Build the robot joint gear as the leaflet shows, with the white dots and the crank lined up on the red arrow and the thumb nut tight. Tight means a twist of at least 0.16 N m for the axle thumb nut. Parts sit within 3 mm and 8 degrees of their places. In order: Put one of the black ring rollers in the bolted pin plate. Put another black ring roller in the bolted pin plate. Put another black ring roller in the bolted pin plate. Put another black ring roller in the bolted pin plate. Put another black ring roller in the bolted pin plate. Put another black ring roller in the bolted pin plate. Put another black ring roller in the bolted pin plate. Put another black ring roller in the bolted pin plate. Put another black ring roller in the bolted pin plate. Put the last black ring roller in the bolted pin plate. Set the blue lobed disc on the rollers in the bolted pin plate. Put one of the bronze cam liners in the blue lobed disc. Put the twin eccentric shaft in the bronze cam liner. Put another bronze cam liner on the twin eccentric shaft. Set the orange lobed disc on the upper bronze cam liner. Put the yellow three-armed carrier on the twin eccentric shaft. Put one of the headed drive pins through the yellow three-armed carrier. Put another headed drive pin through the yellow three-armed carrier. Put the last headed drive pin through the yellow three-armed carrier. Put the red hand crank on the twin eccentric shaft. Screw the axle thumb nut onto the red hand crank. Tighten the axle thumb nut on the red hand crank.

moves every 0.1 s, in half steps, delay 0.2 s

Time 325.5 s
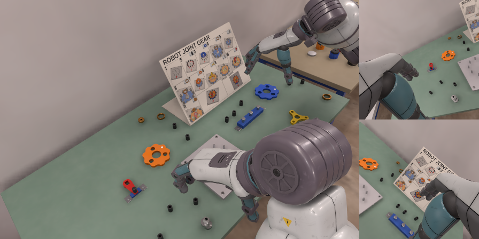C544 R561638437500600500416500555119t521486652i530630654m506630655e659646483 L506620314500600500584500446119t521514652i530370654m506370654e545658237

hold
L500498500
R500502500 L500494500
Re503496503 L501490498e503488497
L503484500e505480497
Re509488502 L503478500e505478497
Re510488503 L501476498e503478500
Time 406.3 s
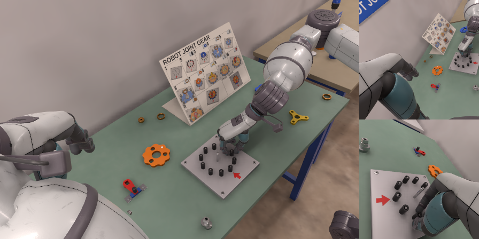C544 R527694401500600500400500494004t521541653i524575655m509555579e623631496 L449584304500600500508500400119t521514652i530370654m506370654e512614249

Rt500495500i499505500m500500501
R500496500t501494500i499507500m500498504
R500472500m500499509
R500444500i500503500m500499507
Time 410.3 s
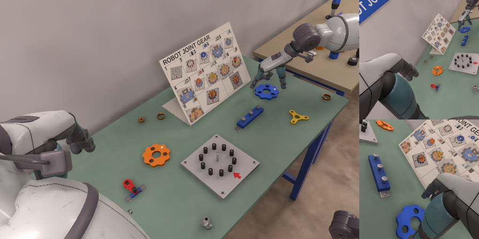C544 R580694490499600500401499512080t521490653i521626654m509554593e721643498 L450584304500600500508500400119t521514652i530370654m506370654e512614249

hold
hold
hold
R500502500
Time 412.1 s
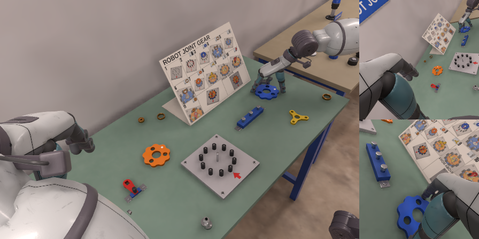C544 R581700492500600500401500513081t522489653i522626654m509554593e722644498 L449584304500600500508500400119t521514652i530370654m506370654e512614249

Rt500509501i500489501
Rt500512500i500494500
Rt500511500i500494500
Rt500502501i500497501
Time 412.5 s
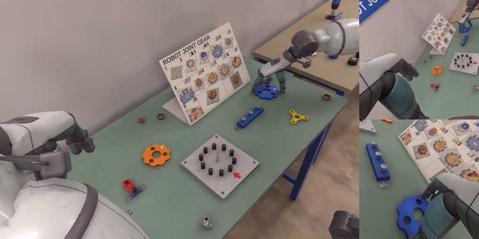C544 R581700492499600500401499513072t522494653i521619654m509554593e722644498 L449584304500600500508500400119t521514652i530370654m506370654e512614249

Rt500505502i500492502m500500497
Rt500510502i501487502m500499496
Rt500512502i501487502
Ri501488501m500500496
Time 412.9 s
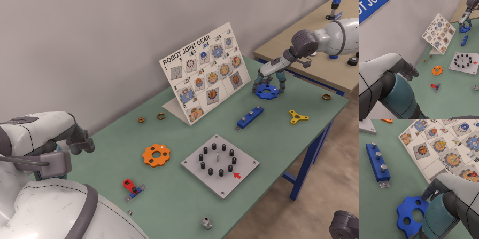C544 R581700492499600500401499513069t521497654i521617655m509555591e722644498 L449584304500600500508500400119t521514652i530370654m506370654e512614249

R502508501i501488501m500500496
Rm500500496
Rm500500496
hold
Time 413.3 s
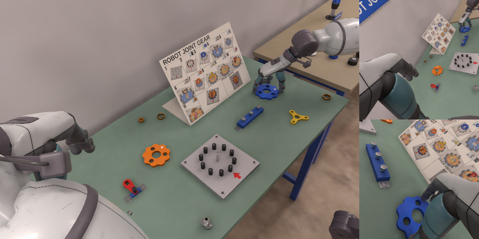C544 R581700492499600500401499513067t521497654i521616655m509554586e722644498 L449584304500600500508500400119t521514652i530370654m506370654e512614249

Rt500512501m500500496
hold
Rm500501497
hold
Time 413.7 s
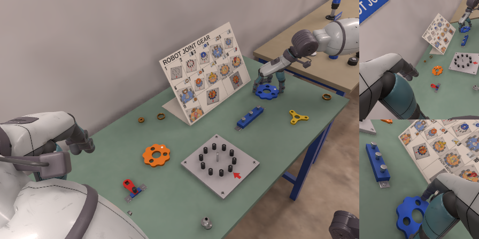C544 R581700492499600500401499513067t521497654i522616655m509554582e722644498 L449584304500600500508500400119t521514652i530370654m506370654e512614249

R500506500
R500502500
R500496500i500487501m500501499
R501488498
R495464491
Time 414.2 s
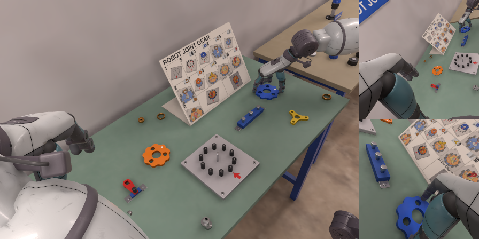C544 R581699492499600500401499513068t521497654i522616655m509555580e722644498 L449584304500600500508500400119t521514652i530370654m506370654e512614249

R485442477502502501500e484482510
R463444445500516500500
R440462413500530500500
R425480393501534498500
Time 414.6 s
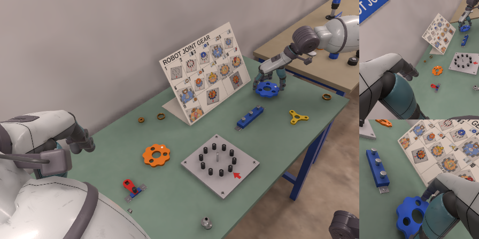C544 R579691489499600500401499515068t521497654i521615655m509556579e718642500 L449584304500600500508500400119t521514652i530370654m506370654e512614249

R422484388501534498500e358468535
R421486386500534500500e343460528
R423484386502534501500e325458515
R425484387503534500500e316464502
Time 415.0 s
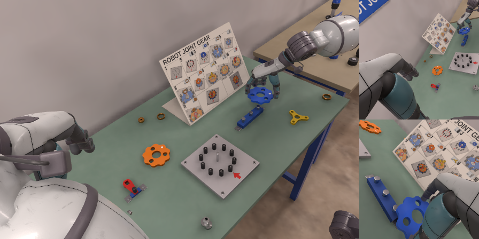C544 R564687466500600500408500538068t521497654i521615655m509556579e690635507 L449585304500600500508500400119t521514652i530370654m506370654e512614249

R425484390503532500500e313462489
R424486392500532500500e313462471
R425486393500532500500e316462455
R427486391501532498500e317462438
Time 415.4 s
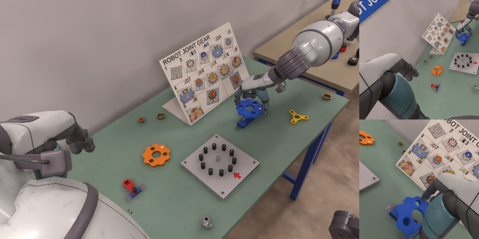C544 R548684443499600500420499560068t521497654i521615655m509556579e651628505 L449584304500600500508500400119t521514652i530370654m506370654e512614249

R427484391501532498500e326470427
R424484389502532501500e333474412
R422484388502532501500e348450395
R425488387500534500500e366410374
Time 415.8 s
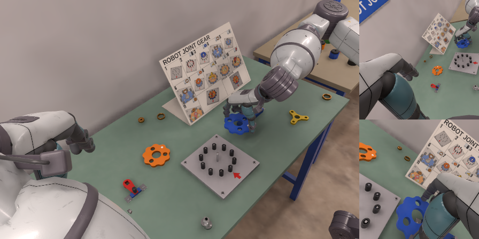C544 R532681420500600500436500577068t521497654i521615655m509556579e614621490 L449584304500600500508500400119t521514652i530370654m506370654e512614249

R425486390500536500500e386390359
R443502418502526501500e421422389
R472532456e454484443
R492548491e479518485
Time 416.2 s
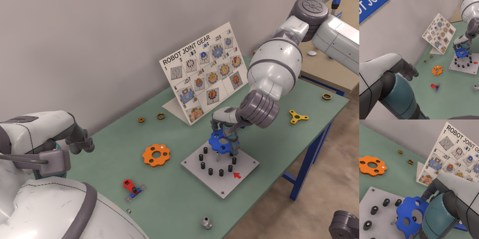C544 R517679396500600500458500591068t521497654i521615655m509556579e590603463 L449584304500600500508500400119t521514652i530370654m506370654e512614249

R499550504499500502500e489526501
R500534503e495518503
R501514498
hold
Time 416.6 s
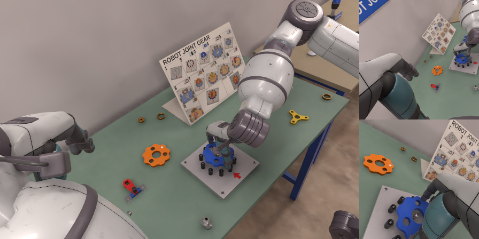C544 R515689394500600501460499592068t521497654i521615655m509556579e587607461 L449584304500600500508500400119t521514652i530370654m506370654e512614249

hold
hold
hold
hold
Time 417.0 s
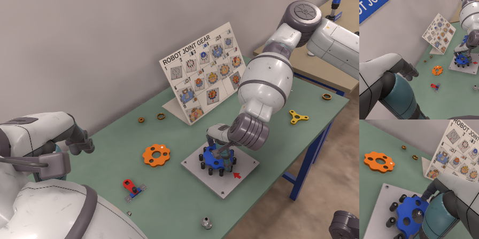C544 R515689393499600501460499592068t521497654i521615655m509556579e587608461 L449584303500600500508500400119t521514652i530370654m506370654e512614249

R500498500
hold
hold
hold
hold
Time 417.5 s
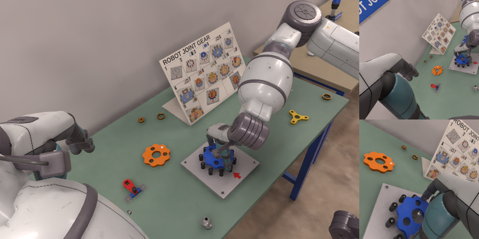C544 R515689393499600501460499592068t521497654i521615655m509556579e587608461 L449584304500600500508500400119t521514652i530370654m506370654e512614249

R500500500498498499500t499513501i502488501
R500506500
R500512500
R500510500
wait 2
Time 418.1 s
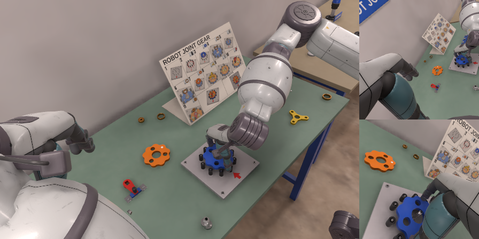C544 R515691393500600500459500591068t520497653i522615655m509556579e587609462 L449584304500600500508500400119t521514652i530370654m506370654e512614249

hold
R500494500
R500488500t501513502i500488501
R500488500
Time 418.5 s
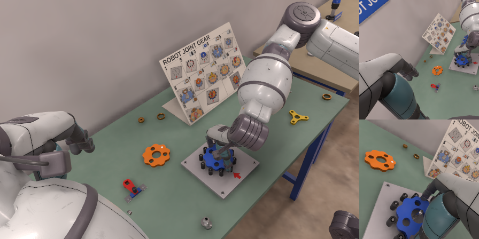C544 R515691393500600500459500591068t520497653i522615655m509556579e587609462 L449584304500600500508500400119t521514652i530370654m506370654e512614249

hold
hold
hold
hold
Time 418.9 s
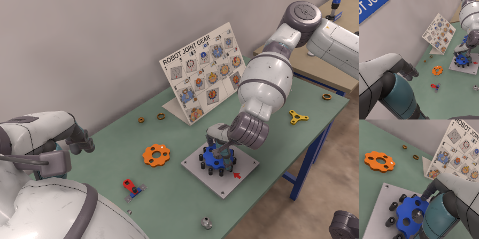C544 R515689393500600500459500591068t521497654i522615655m509556579e587608462 L449584304500600500508500400119t521514652i530370654m506370654e512614249

hold
R500498497
Rt502513501i500488501
hold
hold
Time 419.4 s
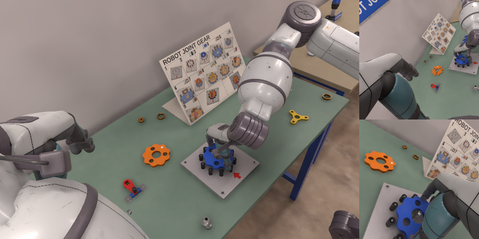C544 R514689393500600500459500591068t521497654i522615655m509556579e587608462 L449584304500600500508500400119t521514652i530370654m506370654e512614249

R502500501498502506500
R502502501494504510500
R502508501
R502510501
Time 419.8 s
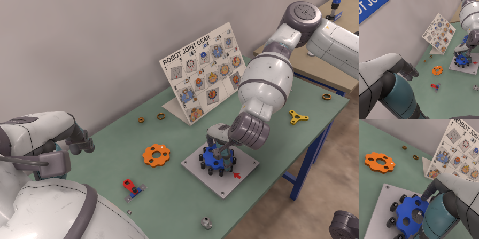C544 R514690393496600498460500592068t522497653i521615655m509556579e588609463 L449585304500600500508500400119t521514652i530370654m506370654e512614249

R500508500
hold
hold
hold
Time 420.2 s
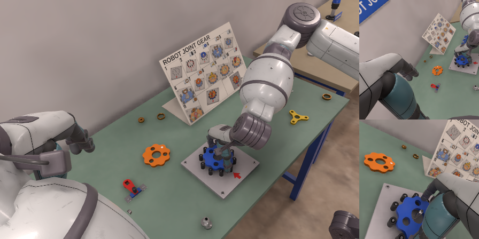C544 R514691393495600497461501592068t522497653i521615655m509556579e588610464 L449585304500600500508500400119t521514652i530370654m506370654e512614249

hold
R500510500e497498495
R500520500
R500524500
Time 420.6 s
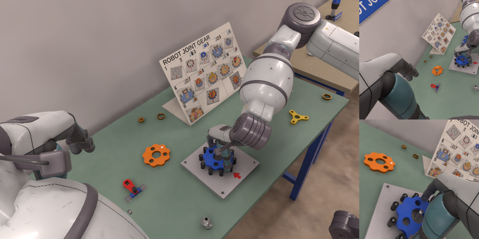C544 R514692393495600497461501592068t522497653i521615655m509556579e587610464 L449584304500600500508500400119t521514652i530370654m506370654e512614249

R500522500
R500514500
Rt500513502
hold
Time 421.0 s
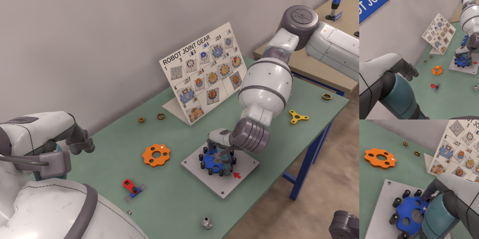C544 R514696393495600498460500592068t522497653i521615655m509556579e586612463 L449585304500600500508500400119t521514652i530370654m506370654e512614249

hold
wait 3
Rt499512501i501489501
Rt499506501i500495501
Rt500499500i499500500
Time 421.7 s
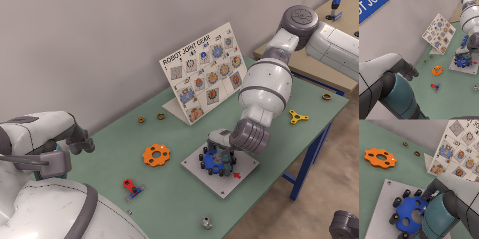C544 R514696393495600498460500592068t522497654i521615655m509556579e586612463 L449584304500600500508500400119t521514652i530370654m506370654e512614249

Ri500501500
hold
Rt501500500i500501500
Rt500499500i500502500
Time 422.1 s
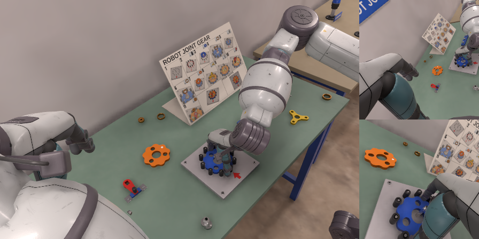C544 R514696393495600498460500592071t521495653i521616655m509556579e586612463 L449584304500600500508500400119t521514652i530370654m506370654e512614249

Rt500495500i500507500m500500501
Rt500493499i500509499m500499506
Rt500495499i500508498m500498509
Ri500505498m500498509
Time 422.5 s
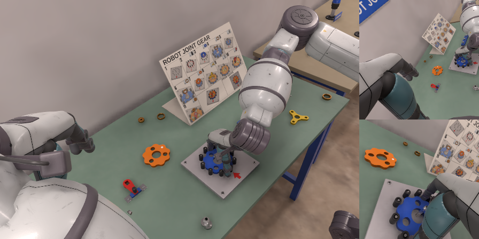C544 R514696393495600497460500592076t522492653i522622655m509556579e586612463 L449584304500600500508500400119t521514652i530370654m506370654e512614249

Rt500501500m500500507
Rt500502501m500500505
hold
Rm500500502
